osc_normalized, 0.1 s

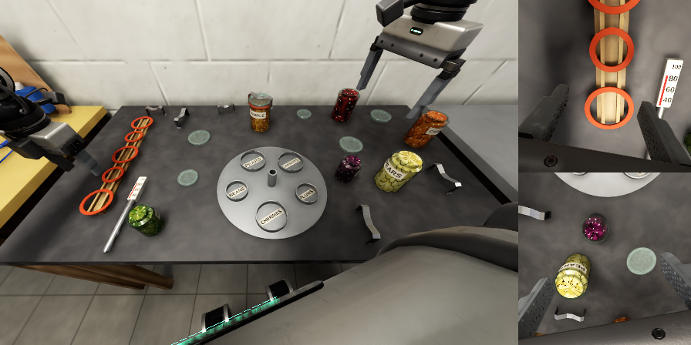R 340 -380 240, 0 0 -100, 99 13 0, 110. L 518 283 93, 0 0 -100, -50 -87 0, 72. Base. Head -20 52. Camera 111 -26 422, 58 -21 -78, -34 -94 0

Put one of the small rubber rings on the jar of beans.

[0.000, 0.000, 0.000, 0.000, 0.000, 0.000, -1.00, 0.060, -0.033, -0.050, -0.002, -0.002, 0.111, -0.31, 0.000, 0.000, 0.000, 0.000, 0.000]
